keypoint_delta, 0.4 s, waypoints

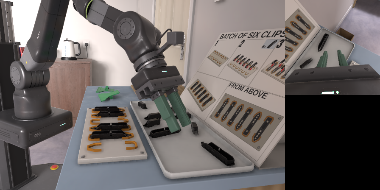R 81 152 384, 45 79 -41, -68 0 -74, 31. Camera 214, 1 24 97, 100 -4 0

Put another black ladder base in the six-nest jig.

R605512505457499440430499480
